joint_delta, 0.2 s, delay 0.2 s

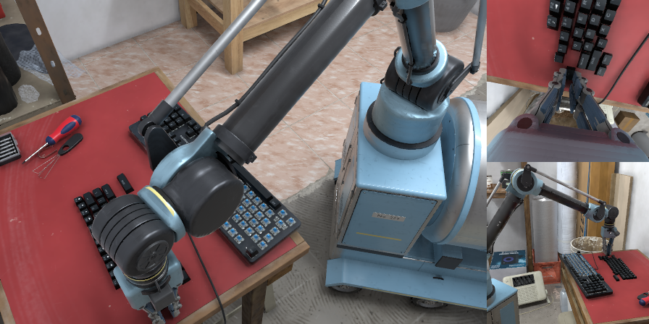R joints -55 35 115 -1 89 -80, 713 646 27, 0 0 -100, -70 -71 0, 15. Camera 533 871 763, 11 -60 -79, -98 -19 1

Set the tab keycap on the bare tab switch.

R497457451500501493494
